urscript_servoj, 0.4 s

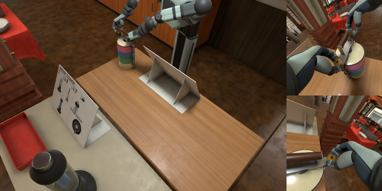R joints 136 6 56 109 57 7 44, 522 -7 253, 17 34 -93, 90 -45 0, 17, tips 12 25 105, 20 54 105, 5 54 105, -8 35 48. L joints 147 44 31 119 19 -9 -27, 481 138 252, -13 -37 -92, -94 33 0, 17, tips 13 -22 104, 20 -53 105, 5 -52 104, -8 -35 48. Torso joints 699. Base. Camera 929 1106 979, -31 -55 -77, -89 46 2
servoj([2.3774, 0.1051, 0.9832, 1.9080, 0.9971, 0.1232, 0.7695]) # right
rq_move(201) # right
set_thumb([0.012, 0.025, 0.105]) # right
set_index([0.020, 0.054, 0.105]) # right
set_middle([0.005, 0.054, 0.105]) # right
set_ring([-0.008, 0.035, 0.048]) # right
servoj([2.5669, 0.7716, 0.5387, 2.0825, 0.3314, -0.1658, -0.4636]) # left
rq_move(200) # left
set_thumb([0.013, -0.022, 0.104]) # left
set_index([0.020, -0.053, 0.105]) # left
set_middle([0.005, -0.052, 0.104]) # left
set_ring([-0.008, -0.035, 0.048]) # left
set_torso([0.699])
set_base([0.000, 0.000, 0.0000])

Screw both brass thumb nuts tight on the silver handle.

servoj([2.3782, -0.0612, 1.0059, 1.8043, 1.1996, -0.0130, 1.0918]) # right
rq_move(248) # right
set_thumb([0.015, 0.040, 0.100]) # right
set_index([0.019, 0.048, 0.103]) # right
set_middle([0.005, 0.046, 0.102]) # right
set_ring([-0.009, 0.036, 0.047]) # right
servoj([2.4960, 0.7562, 0.5334, 1.9346, 0.2199, -0.4406, -0.7458]) # left
rq_move(249) # left
set_thumb([0.013, -0.036, 0.100]) # left
set_index([0.019, -0.046, 0.103]) # left
set_middle([0.005, -0.047, 0.102]) # left
set_base([0.000, 0.000, 0.0001])
